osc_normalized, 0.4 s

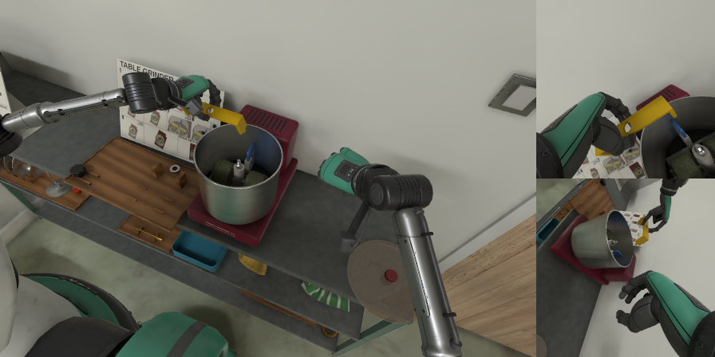R 482 -330 360, 53 -22 -82, 36 93 -1, 20, tips 15 30 124, 24 64 125, 6 64 125, -10 41 66, -21 39 59. L 588 38 358, 37 -12 -92, -92 8 -38, 27, tips 15 -26 124, 24 -68 125, 6 -68 125, -10 -42 56, -22 -42 51. Base. Camera 68 -275 833, 60 16 -78, 34 -94 8

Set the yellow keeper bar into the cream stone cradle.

[0.000, 0.000, 0.000, 0.000, 0.000, 0.000, 0.59, 0.000, 0.000, 0.000, 0.000, 0.000, 0.000, 0.000, 0.000, 0.000, 0.000, 0.000, 0.000, 0.000, 0.000, 0.000, -0.137, -0.486, -0.074, 0.001, 0.246, 0.057, 0.75, 0.000, 0.000, 0.000, 0.000, 0.000, 0.000, 0.000, 0.000, 0.000, 0.000, 0.000, 0.000, 0.000, 0.000, 0.000, 0.000, 0.000, 0.000]
